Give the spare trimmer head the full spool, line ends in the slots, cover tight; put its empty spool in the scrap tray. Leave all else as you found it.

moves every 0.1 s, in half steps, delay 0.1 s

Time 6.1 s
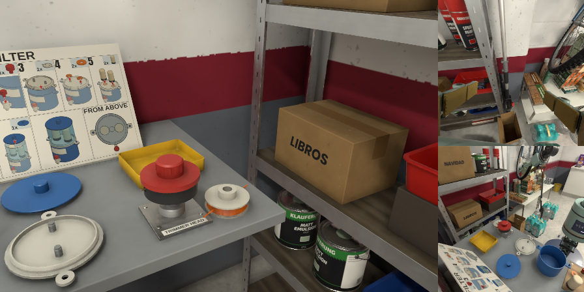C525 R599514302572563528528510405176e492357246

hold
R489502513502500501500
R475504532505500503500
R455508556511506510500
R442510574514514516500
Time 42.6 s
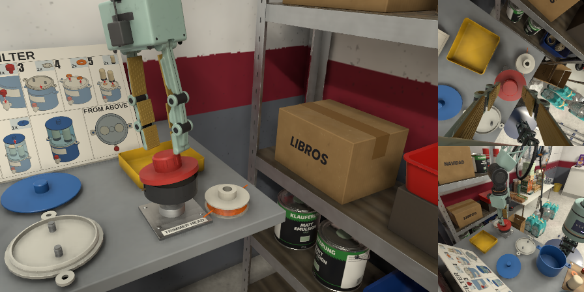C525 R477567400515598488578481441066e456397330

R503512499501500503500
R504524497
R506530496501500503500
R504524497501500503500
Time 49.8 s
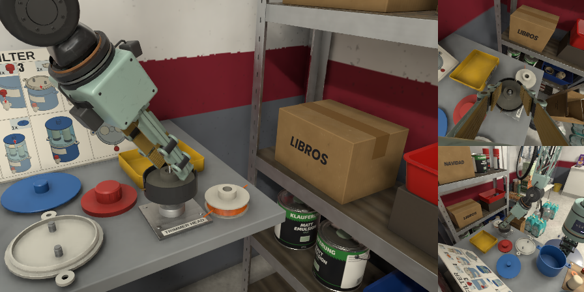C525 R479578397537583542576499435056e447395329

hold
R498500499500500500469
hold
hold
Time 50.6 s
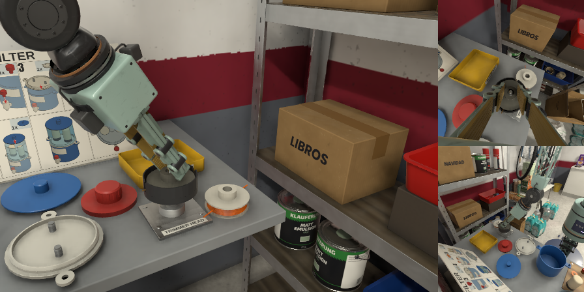C525 R479579397538582542576499435036e447395329

hold
R503476499
R501452498
R501430498
R499430502
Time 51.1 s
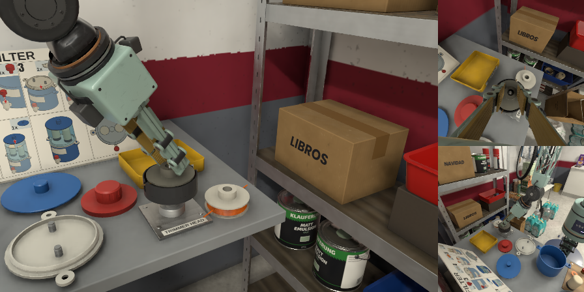C525 R479572397538583542576499435036e446389323

R500436509
R494448522
R486470551500498500500
R476482580501496498500
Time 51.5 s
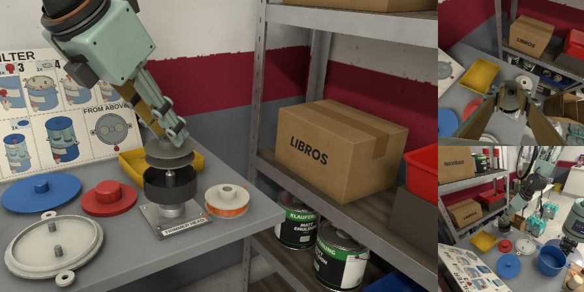C525 R479560400537583542576499435036e446383316

R473494600503496499500
R470498606504494497500
R470502606505492498500
R470510606505492498500
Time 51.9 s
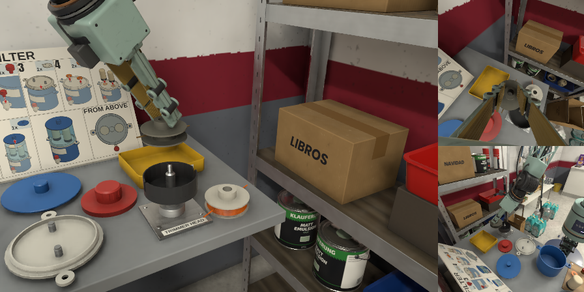C525 R473559420537583542578498437036e442390324

R475532597507492499500
R477554582507492499500
R484568559
R491570536504494500500
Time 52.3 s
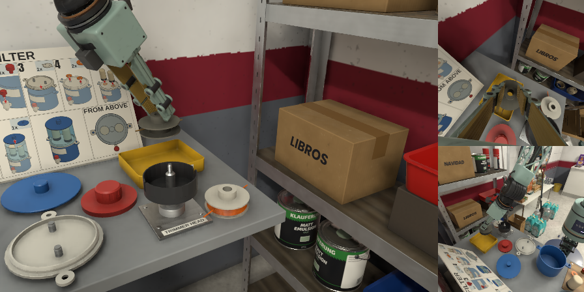C525 R468568439536582545580498440036e439402336

R497562516504496500500
R499546506
R500524500
R500510500
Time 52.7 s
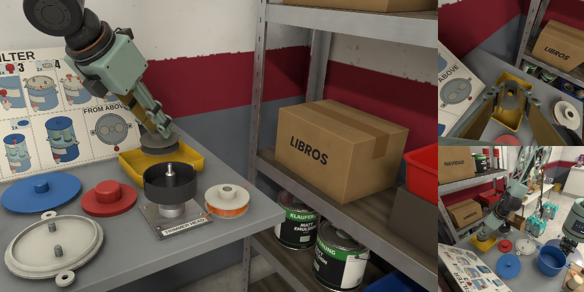C525 R467579442535581547581499441036e439410342

hold
hold
R501520498
R501540498
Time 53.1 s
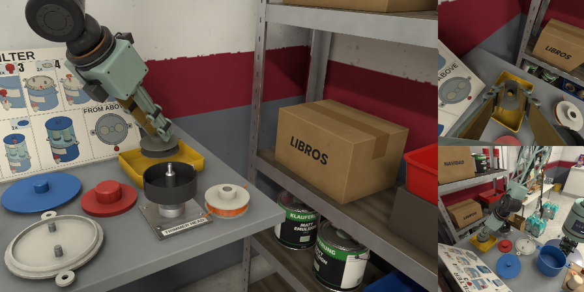C525 R467580442535581547581499441036e439411342

R502550501
R500544500
R498530499
R500524500
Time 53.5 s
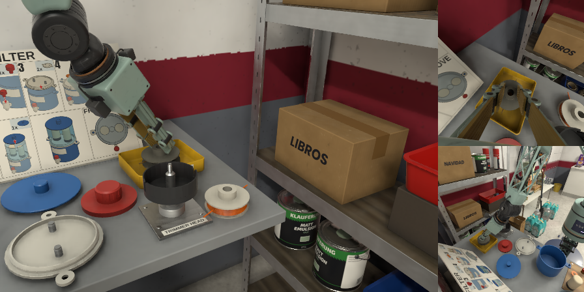C525 R467589442535581547581499441036e439417347

R500512500
hold
hold
R500500500500500500518
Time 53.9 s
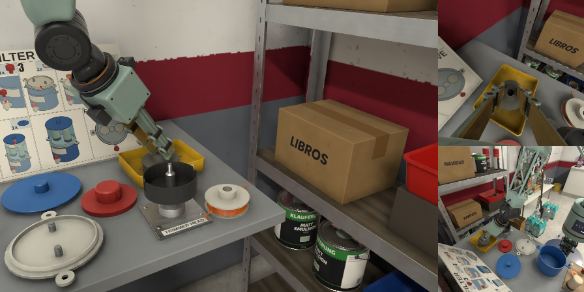C525 R467592442535581547581499441036e439418348

hold
hold
hold
hold
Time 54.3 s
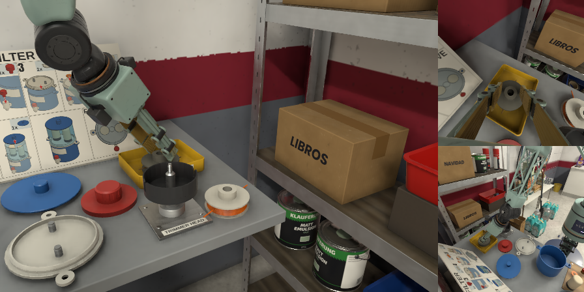C525 R467592442535581547581499441054e439418348

hold
R500480500
R503462499
R512454488499502502500
R526466475499504502500
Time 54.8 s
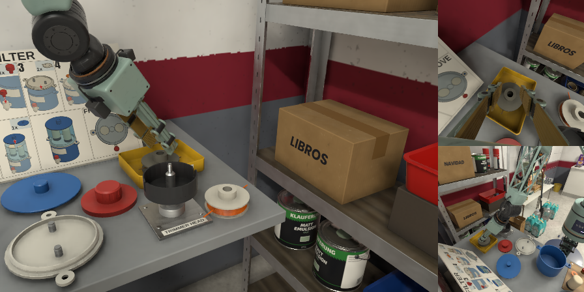C525 R468585441535581547581499441054e440413344

R545476458498514504500
R560484440496522503500
R574492431496530503500
R575498428496534503500
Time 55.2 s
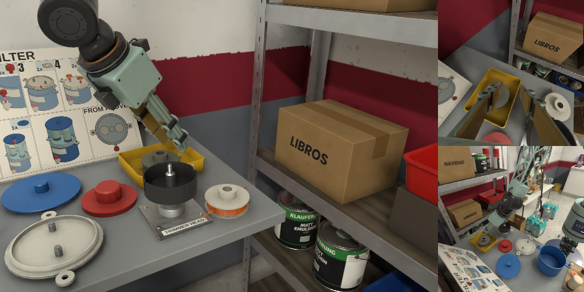C525 R479581430539582542572501431054e446407340

R576500426496536500500
R578502427496536500500
R575504428496534498500
R574506431497532496500
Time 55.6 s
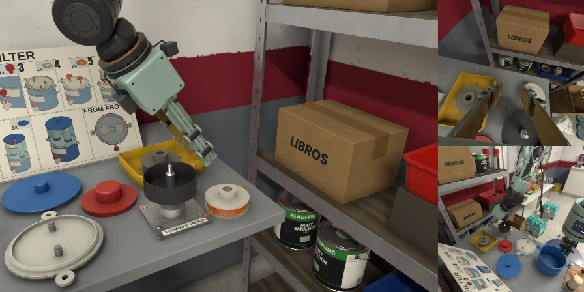C525 R495581415546583531554501416054e453405338

R563514440497528496500
R551520449497520496500
R534526468499512497500
R517526484499506497500
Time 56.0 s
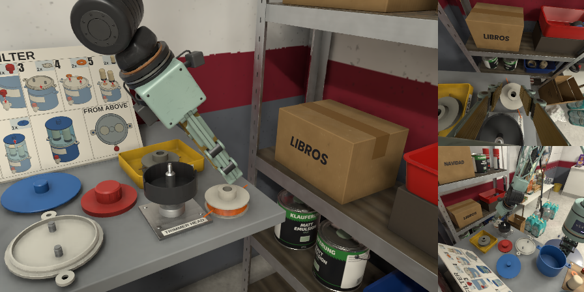C525 R506585405550583524542501409054e458406338

R507518495
hold
hold
hold
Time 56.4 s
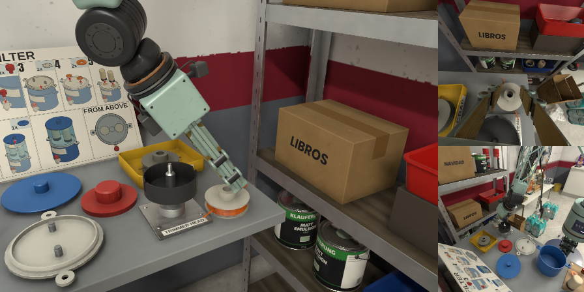C525 R507587404551583523541500409054e458408340

R500512500
R501524498
R503528499
R500522500
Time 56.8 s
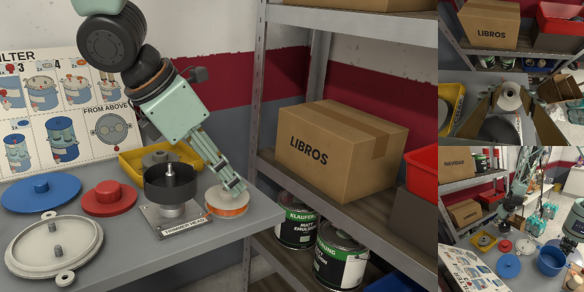C525 R507591404552583522540500409054e459411342

R500514500
hold
hold
R500498500500500500471
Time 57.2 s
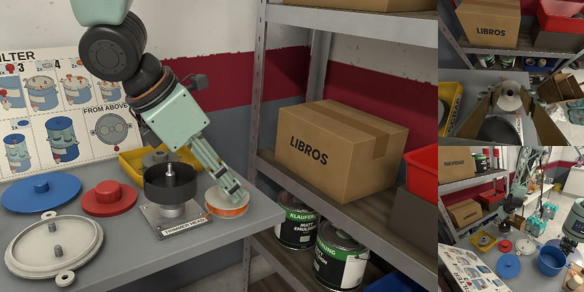C525 R507593404552583523540500409054e459413343

hold
hold
hold
hold
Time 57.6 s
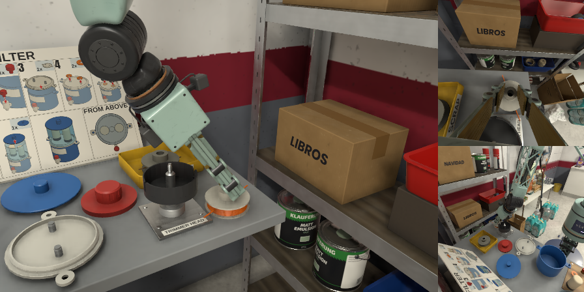C525 R507593404552583523540500409037e459413343

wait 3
R500474500
R499446502
R498414499499508502500
R500400500499516502500
